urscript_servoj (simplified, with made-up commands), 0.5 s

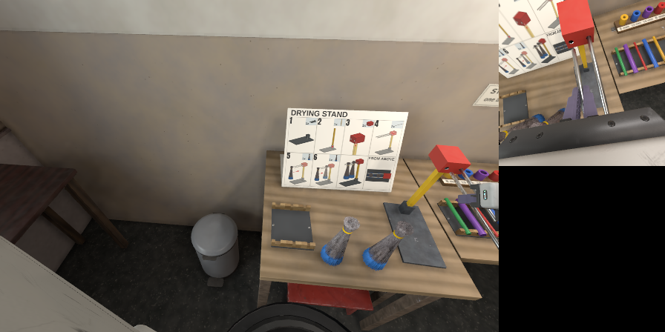R joints 92 97 -86 101 -78 58 -9, 745 -300 257, 55 16 -82, 29 -96 0, 7. Torso joints 671. Base. Camera 243 34 685, 64 30 -71, 43 -90 0
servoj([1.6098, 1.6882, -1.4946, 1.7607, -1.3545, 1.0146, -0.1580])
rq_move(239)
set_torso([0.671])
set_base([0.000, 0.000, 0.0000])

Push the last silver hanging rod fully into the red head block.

servoj([1.5476, 1.6945, -1.5037, 1.7168, -1.3637, 1.0093, -0.1381])
rq_move(255)
set_base([0.000, 0.000, -0.0001])
